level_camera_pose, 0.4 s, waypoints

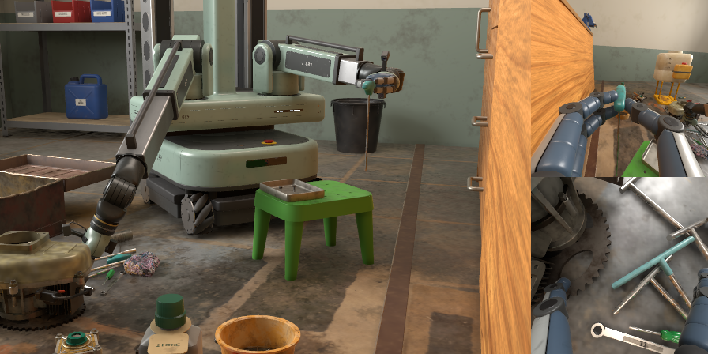R -446 565 1438, -46 89 -3, -24 -9 97, 126, tips 0 -78 144, 12 102 130, -12 102 130. L 270 117 1645, -38 0 -93, -93 0 38, 5, tips 0 13 145, 12 -10 145, -12 -8 146. Camera 585, 0 21 98, 100 0 0
R388641610454589497476491597126t500500500i500500500m500500500 L567529661462500407407500538005t500500500i500500500m500500500

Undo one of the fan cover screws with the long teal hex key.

R393644608454589496466486593126t500493496 L567529661462500407407500538000t500483492i500517491m500515492
